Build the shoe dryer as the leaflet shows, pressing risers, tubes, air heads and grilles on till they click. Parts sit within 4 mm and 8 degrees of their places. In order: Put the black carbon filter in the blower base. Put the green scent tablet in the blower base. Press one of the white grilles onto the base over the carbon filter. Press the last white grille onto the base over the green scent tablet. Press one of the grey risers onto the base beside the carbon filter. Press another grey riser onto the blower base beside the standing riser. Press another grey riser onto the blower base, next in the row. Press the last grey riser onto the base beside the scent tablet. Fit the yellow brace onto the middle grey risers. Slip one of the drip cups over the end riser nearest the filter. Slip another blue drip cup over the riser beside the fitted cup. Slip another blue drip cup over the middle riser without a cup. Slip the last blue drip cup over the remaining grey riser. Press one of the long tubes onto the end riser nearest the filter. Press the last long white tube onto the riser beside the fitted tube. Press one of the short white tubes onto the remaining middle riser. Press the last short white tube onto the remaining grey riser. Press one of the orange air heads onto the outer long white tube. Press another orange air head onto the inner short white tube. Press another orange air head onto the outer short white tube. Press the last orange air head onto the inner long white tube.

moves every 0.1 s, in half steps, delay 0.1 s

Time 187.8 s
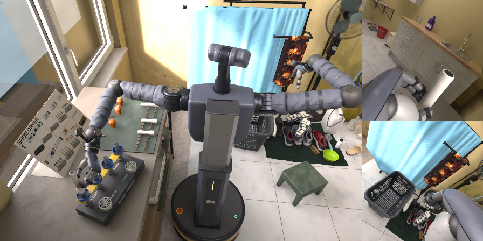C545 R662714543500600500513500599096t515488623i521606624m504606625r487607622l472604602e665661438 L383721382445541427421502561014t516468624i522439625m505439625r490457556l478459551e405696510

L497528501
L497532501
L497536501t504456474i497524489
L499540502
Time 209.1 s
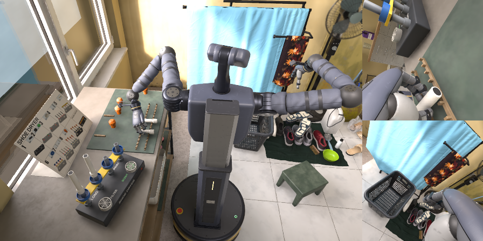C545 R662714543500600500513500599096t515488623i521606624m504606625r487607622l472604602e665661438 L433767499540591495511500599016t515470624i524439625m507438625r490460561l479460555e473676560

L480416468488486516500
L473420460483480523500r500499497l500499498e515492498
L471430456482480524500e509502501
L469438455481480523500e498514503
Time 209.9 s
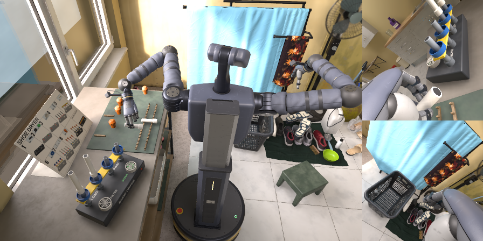C545 R662714542500600500513500599096t515488623i521606624m504606625r487607622l472604602e665661438 L421738482512597481482522596016t515470624i524439625m507438625r490459557l478459551e476675560

L467442451484480525500e467540503
L467438447486480526500e458552502
L466436446485480528500e451532495
L465434443486482529500e445512489
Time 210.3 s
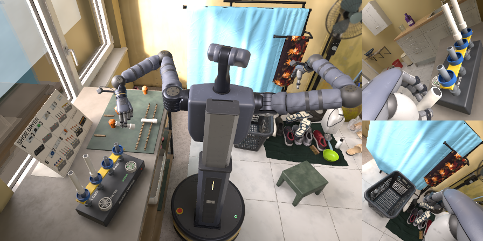C545 R662714542500600500513500599096t515488623i521606624m504606625r487607622l472604602e665661438 L413725470497595470463527589016t515470624i524439625m507438625r490458556l478459551e468683561

L465430438490482531500e440502486
L469430436490482531500e440498483
L471436437490482531500e438494478
L475444442488482530500
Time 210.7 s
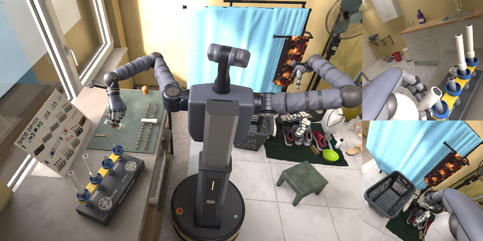C545 R662714542500600500513500599096t515488623i521606624m504606625r487607622l472604602e665661438 L406709457481590461445523580016t515470624i524439625m507438625r490458556l478459551e456683558

L482454446485482528500
L486464451483482527500
L488470455484480525500
L493476458482478524500e461528480
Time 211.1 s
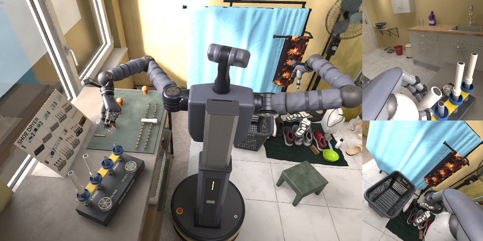C545 R662714542500600500513500599096t515488623i521606624m504606625r487607622l472604602e665661438 L401700445469580448430518569016t515470624i524439625m507438625r490458556l478459551e444686553

L497482460481478523500e465530480
L497488463481478523500
L499492464481478523500
L499498464479478522500
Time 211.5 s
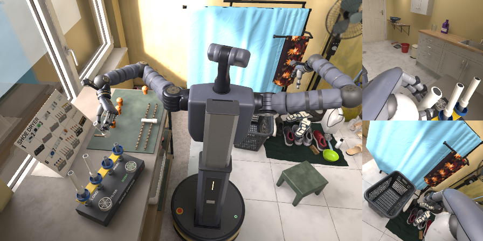C545 R662714542500600500513500599096t515488623i521606624m504606625r487607622l472604602e665661438 L400695436466565432417512554016t515470624i524439625m507438625r490458556l478459551e436693548

L499506464480478521500
L499522464482478522500
L501540465482478522500
L501560472485482517500e491538485
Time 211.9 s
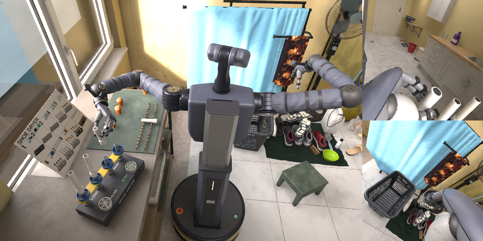C545 R662714542500600500513500599096t515488623i521606624m504606625r487607622l472604602e665661438 L400698427469549418408505538016t515470624i524439625m507438625r490458556l478459551e429703543

L500572481491488511500
L499566490496494507500
L499548497498498503500
L500526500
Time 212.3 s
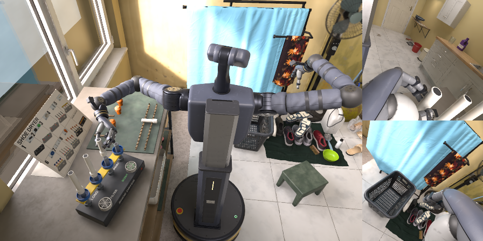C545 R662714542500600500513500599096t515488623i521606624m504606625r487607622l472604602e665661438 L400712423472540413405500530016t515470624i524439625m507438625r490458556l478459551e429712540

hold
hold
hold
L500502500
L500504500
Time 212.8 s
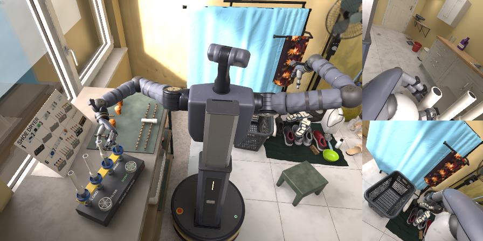C545 R662714542500600500513500599096t515488623i521606624m504606625r487607622l472604602e665661438 L400713423472541413405500530016t515470624i524439625m507438625r490458556l478459551e429712540

L500508500
L500510500
L500510500
L500510500
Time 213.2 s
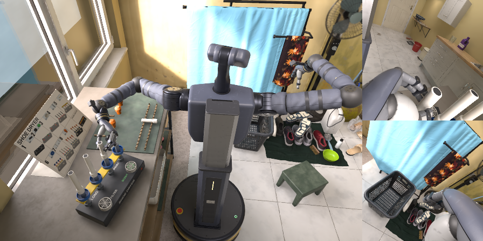C545 R662714542500600500513500599096t515488623i521606624m504606625r487607622l472604602e665661438 L400715423472541413405500530016t515470624i524439625m507438625r490458556l478459551e429713540

L500512500
L500512500
L500512500
L500508500
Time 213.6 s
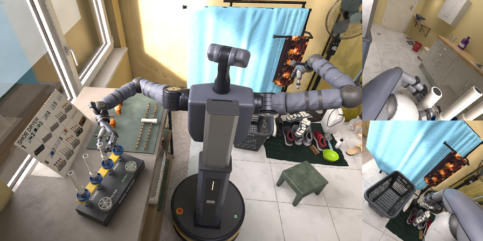C545 R662714542500600500513500599096t515488623i521606624m504606625r487607622l472604602e665661438 L400718423472541413405500530016t515470624i524439625m507438625r490458556l478459551e430714540

hold
hold
L500502500t502482494i499508497m499508497r500499500
L500506500t504468486i498515494m499515493r500500501l500500501
L500508500t506455474i496523490m498522488
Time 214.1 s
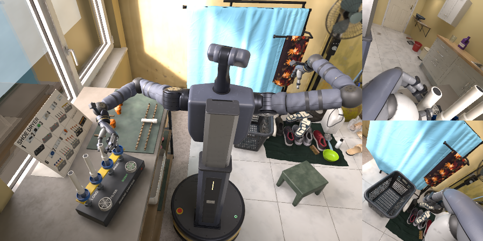C545 R662714542500600500513500599096t515488623i521606624m504606625r487607622l472604602e665661438 L400719423472541413405500530016t516469624i524439625m506438625r490458556l478459551e430714540

L500510500t506455474m499523488e501496503
L502512501t506455474i494523490m497524488r500499499l501500500
L502512501m496524487
L500510500m499524488
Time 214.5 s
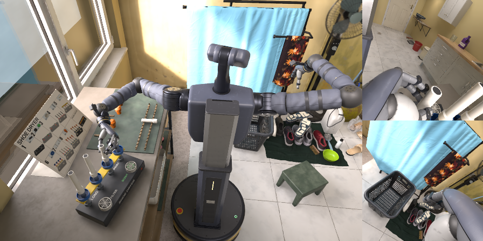C545 R662714542500600500513500599096t515488623i521606624m504606625r487607622l472604602e665661438 L400721423472541413405500530014t516469624i530441625m506439625r490457557l478459552e430714541

L501512498t506454473i489520491m499522488l500500499
L501516498
L498520499i492523489
L496524500i499526488
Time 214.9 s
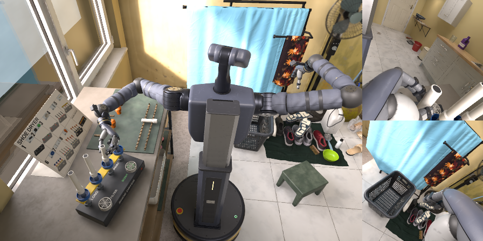C545 R662714542500600500513500599096t515488623i521606624m504606625r487607622l472604602e665661438 L401722423472540413405500531014t519468624i519438625m507439625r490457556l478459551e430715541

L496528500
L496530500
L496532500
L494536499
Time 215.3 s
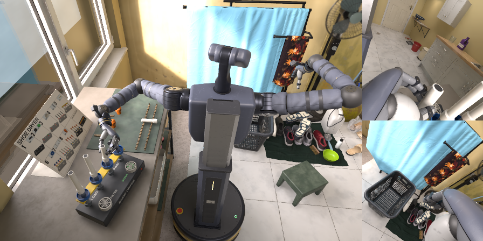C545 R663714543500600500513500599096t515488623i521606624m504606625r487607622l472604602e665661438 L401723424472539412405500531014t522468624i524439626m508439625r490457556l478459551e431716541

L497538498
L497502501503500499500
R494496499
L497504498
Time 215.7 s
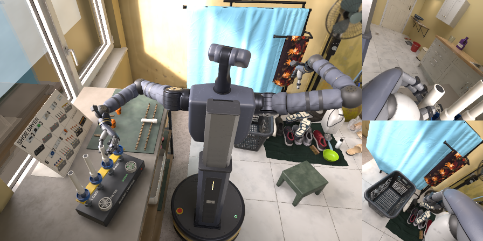C545 R662714542500600500513500599096t515488623i521606624m504606625r487607622l472604602e665661439 L400723423472539413405501531014t521468624i524439626m508439625r490457556l478459551e431717541

hold
hold
L498506499502498501500
L500504500503498502500t500473489i498514495m498513494
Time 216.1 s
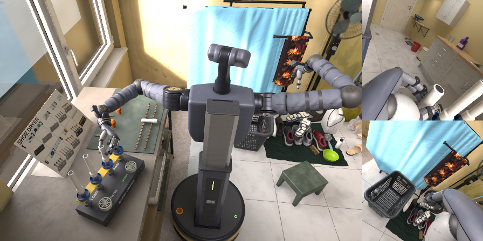C545 R662714542500600500513500599096t515488623i521606624m504606625r487607622l472604602e665661439 L400723423472539413405501531014t521468624i524439626m507439625r490457556l478459551e431717540

Lt500497500i500501500m500502500
L500502500t500501500i500499500m500499500
Lt500502500i500497500m501498500
Lt500502499i500496499m500497499
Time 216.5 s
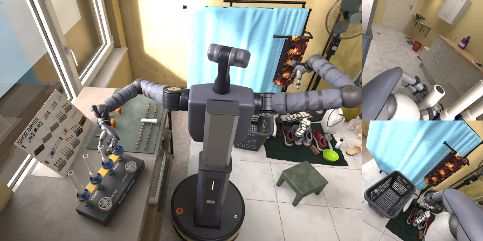C545 R662714542500600500513500599096t515488623i521606624m504606625r487607622l472604602e665661439 L400723423472540413405500531018t522471625i524437626m508437625r490457556l478459551e431716540

Lt498506500i499493500m500493500r500501502l500501501
L502494508t496507500m499492500r500503503l500501503
L509484527t495505500i500496500m499495500r500502506l501502506e519490519
L516478546500502496500t496502500i500497500m499498500r500500504
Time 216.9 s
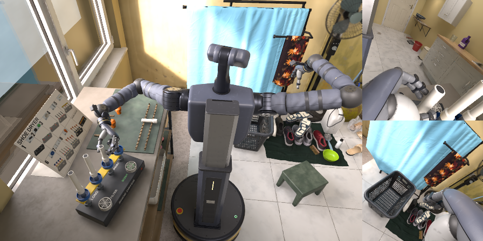C545 R662714542500600500513500599096t515488623i521606624m504606625r487607622l472604602e665661439 L401722425472540413405500530031t519477624i523431626m507430625r490459558l478460553e431716541

L520478559503506488500r500500503
L517488556503510480500i500499500r500500502l500500502
L512506538502512478500t499500500r500500502
L506516520502510478500r500500502l500500502e528500515
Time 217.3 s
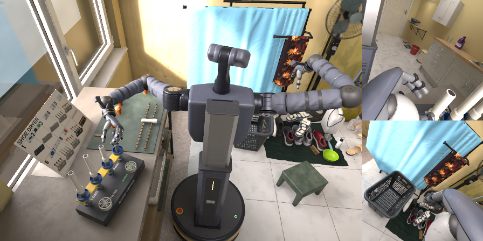C545 R662714543500600500513500599096t515488623i521606624m504606625r487607622l472604602e665661438 L404719436472545415407509536034t516478624i523429626m506429625r490459563l478461557e441715548

L503516511502508482500r500500502e519494512
L500512507500506488500r500500502l501500502
hold
Lr500501501
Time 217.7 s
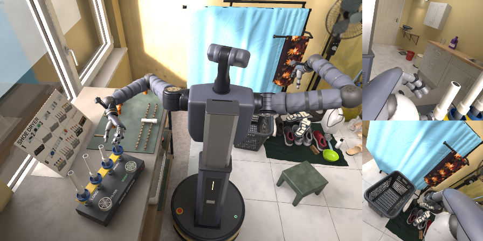C545 R662714542500600500513500599096t515488623i521606624m504606625r487607622l472604602e665661439 L405722439472549417411519541034t515478624i524429626m506429625r490459565l479461559e446714551

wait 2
R500496500 L500496500
R500484500e500482500 L500482500e498482499
R500468500e500464500 L500468500e498464499
R500458500e500456500 L501460498e500456500
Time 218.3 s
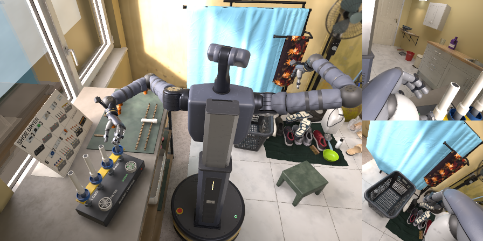C545 R662712543500600500513500599096t515488623i521606624m504606625r487607622l472604602e665660438 L405720439472548417411519541034t515478624i524429626m506429625r490460566l479461560e446713551

R499460497e500460500 L499462497e500460500
R500470500e500468500 L500470500e500470500
hold
hold
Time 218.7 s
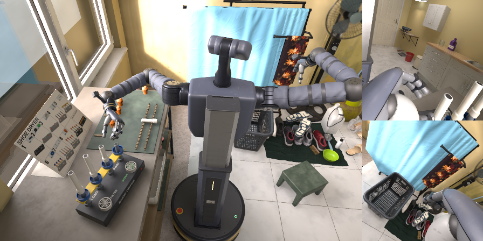C545 R662704542500600500513500599096t515488623i521606624m504606625r487607622l472604602e665651438 L405712439472549417411519541034t515478624i524429626m506429625r490460566l479461560e446705551

R500500500
hold
hold
B502500500
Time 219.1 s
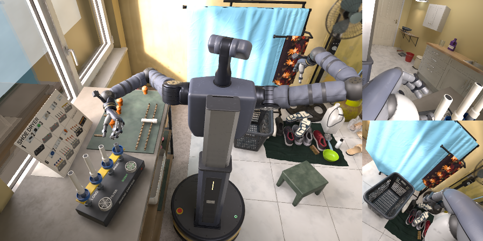C545 R662704542500600500513500599096t515488623i521606624m504606625r487607622l472604602e665651439 L405712439472549417411519541034t515478624i524429626m506429625r490460566l479461560e446704551

B511500500
B526500499
B539500499
B543500499
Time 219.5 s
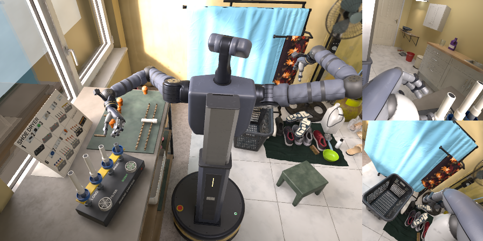C545 R663703548500600501513499599096t515488623i521606624m504606625r487607622l472604602e665651443 L406712445472549417411519541034t515478624i524429626m506429625r490460566l479461560e446704556

B537500499
B522500500
hold
hold
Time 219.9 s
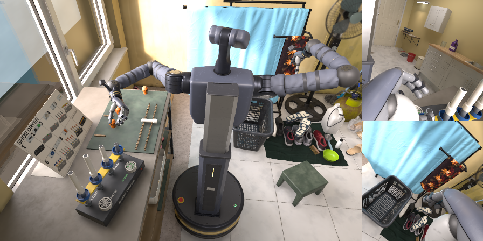C545 R665705564500600499513501599096t515488623i521606624m504606625r487607622l472604602e667651458 L408712461472548417411519541034t515478624i524429626m506429625r490460566l479461560e449704571

hold
hold
hold
hold
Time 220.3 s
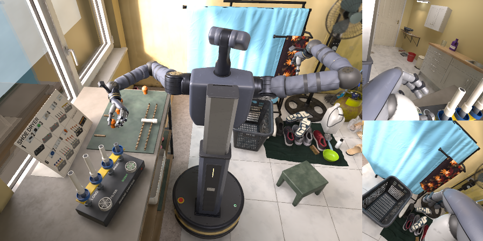C545 R665704562500600500513500599096t515488623i521606624m504606625r487607622l472604602e667651458 L407712459472549417411519541034t515478624i524429626m506429625r490460566l479461560e449704571

hold
hold
hold
hold
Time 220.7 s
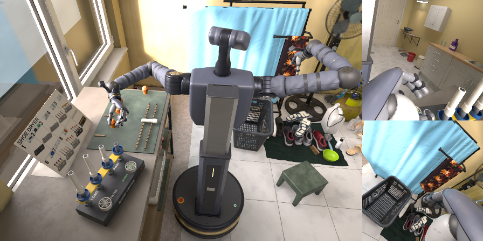C545 R665704562500600500513500599096t515488623i521606624m504606625r487607622l472604602e667651458 L407712459472549417411519541034t515478624i524429626m506429625r490460566l479461560e449704571

L503522511502502497500
L503544518504506490500
L502556520506514483500e530504512
L499558516509518478500e525492513
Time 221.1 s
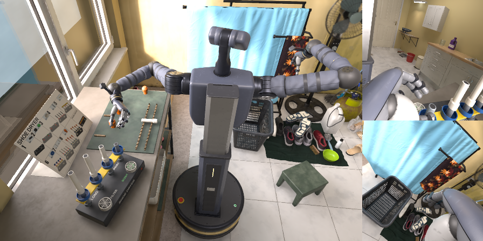C545 R665704562500600500513500599096t515488623i521606624m504606625r487607622l472604602e667651458 L408718462472551419413523545034t515478624i524429626m506429625r490460566l479461560e451706572

L500554512511520474500
L499548506513520472500
L497546505513520472500
L496546507513522472500e500474507
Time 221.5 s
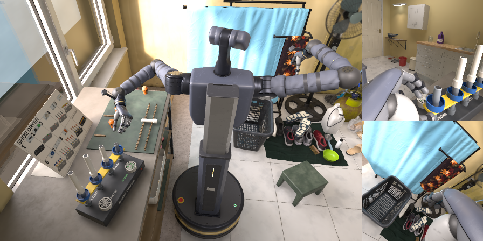C545 R665704562500600500513500599096t515488623i521606624m504606625r487607622l472604602e667651458 L408730464472563428427534559034t515478624i524429626m506429625r490460566l479461560e455704574

L499552513514522474500e502472508
L501558522516522475500
L503566530517522477500
L503572540518522478500e515480510
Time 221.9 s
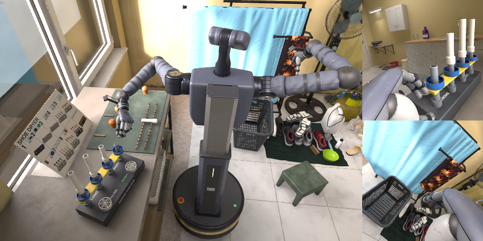C545 R665704562500600500513500599096t515488623i521606624m504606625r487607622l472604602e667651458 L407743468474576440445540574034t515478624i524429626m506429625r490460566l479461560e456700576

L509576553519522481500e522472514
L516572562521522482500
L524556571522522483500
L532538577522522483500e540442518
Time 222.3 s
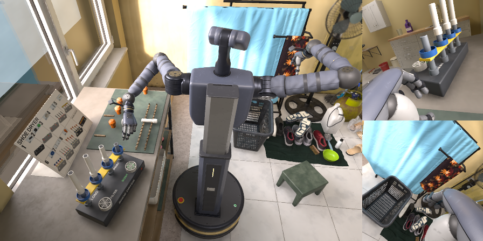C545 R665704562500600500513500599096t515488623i521606624m504606625r487607622l472604602e667651458 L410759481477587456464535587034t515478624i524429626m506429625r490460566l479461560e461695578

L540518579522524483500e546424517
L546504578521524482500e546418510
L550492578522524480500
L553484581522524480500
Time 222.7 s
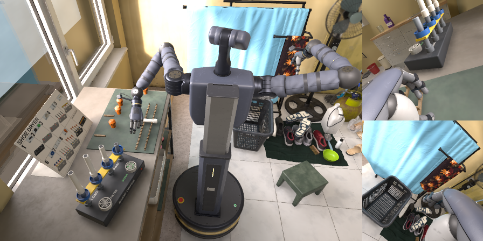C545 R665704562500600500513500599096t515488623i521606624m504606625r487607622l472604602e667651458 L419762498483595474485523596034t515478624i524429626m506429625r490460566l479461560e471680581

L553480581521522482500
L552482580521522482500e551410482
L548492575521520482500
L542504564517518485500
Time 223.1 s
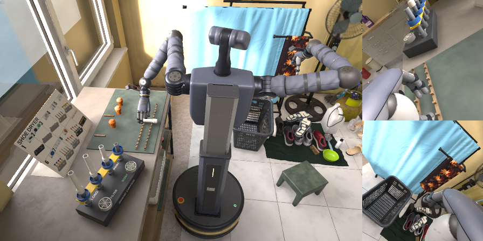C545 R665704562500600500513500599096t515488623i521606624m504606625r487607622l472604602e667651458 L431759517493599492504508600034t515478624i524429626m506429625r490460566l479461560e483661579

L529516544511512490500
L518524528507508493500
L509518513
L501508503
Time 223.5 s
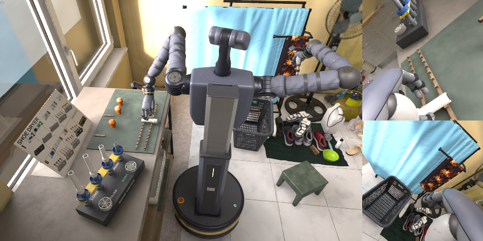C545 R665704562500600500513500599096t515488623i521606624m504606625r487607622l472604602e667651458 L437762526500600500513500599034t515478624i524429626m506429625r490460566l479461560e488655577

hold
hold
L500508496
L500518493502498501500
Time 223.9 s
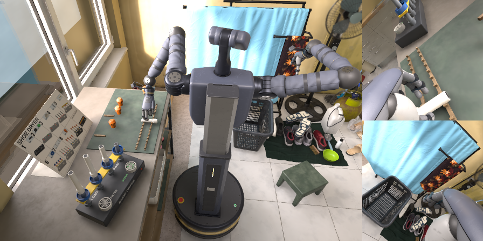C545 R665704562500600500513500599096t515488623i521606624m504606625r487607622l472604602e667651458 L437763526500600500513500599034t515478624i524429626m506429625r490460566l479461560e487655578

L499526494e473514505
L499530497e478518505
L500526500e485518505
L500518500t500496500i500505500m500503500
